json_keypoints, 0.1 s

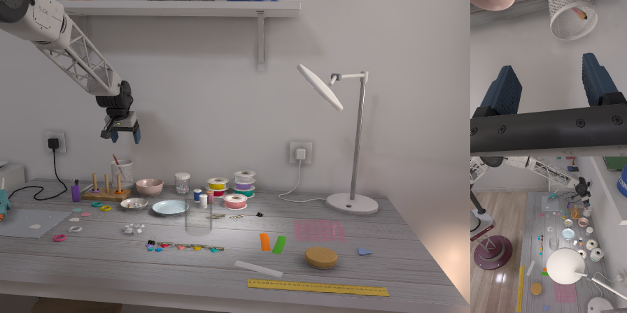R 837 829 207, 33 33 -88, -70 71 0, 73. Camera 254 -513 507, 61 75 -25, 78 -63 2
{"arm": {"points": [796.9, 789.3, 312.6, 869.9, 795.8, 206.7, 804.1, 862.1, 206.6]}}

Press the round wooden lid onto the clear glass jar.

{"arm": {"points": [803.8, 736.7, 310.8, 876.8, 739.4, 204.7, 814.2, 808.8, 204.6]}}
